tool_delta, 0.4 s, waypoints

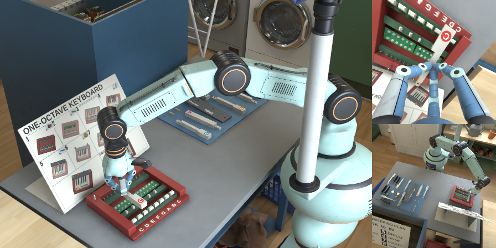R -183 1036 1088, 4 100 2, -67 5 -74, 2, tips 0 -15 146, 5 2 146, -5 2 146. Base. Camera 1140, 1 59 81, 100 -1 0

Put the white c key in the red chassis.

R507532523499499501499t500511495i485492490m514493491
